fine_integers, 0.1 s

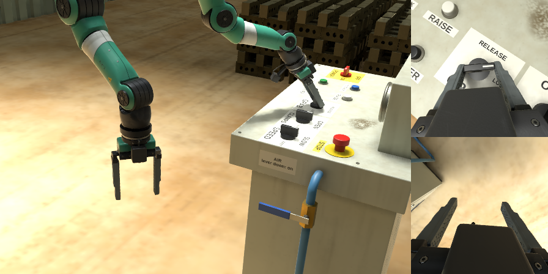R 336 7 928, 0 0 -100, 0 -100 0, 80. L 0 672 976, 7 57 -82, 99 -11 0, 52. Base. Camera 1295 -162 1541, -85 30 -43, 31 95 4
33628,749,92755,31412,2,19,8000,-22,67226,97577,-19923,-17772,-6256,5183,0,0,0

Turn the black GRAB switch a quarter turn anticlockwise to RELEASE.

33581,745,92732,31416,2,2,8000,60,67311,97572,-17976,-19241,-5681,4200,1,2,0
